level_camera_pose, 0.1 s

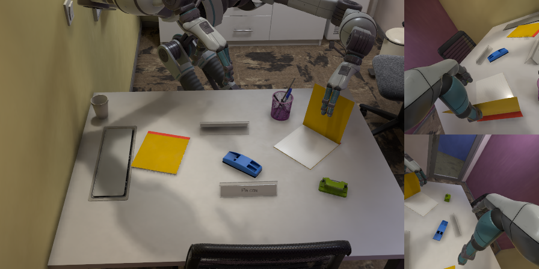R 32 724 1139, 0 100 0, 73 0 -68, 119, tips 21 -14 152, 30 130 154, 6 130 155. L 492 974 1283, -7 99 -10, 51 12 85, 85, tips 22 -5 154, 30 -110 155, 6 -110 154. Camera 1148, 0 66 75, 100 0 0
R508681535500600500573500432119t500500500i500500500m500500500 L623744571493599490551512585085t500500500i500500500m500500500

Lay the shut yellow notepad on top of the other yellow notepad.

L613748567500600501551499586071t500491500i500504500m500505500
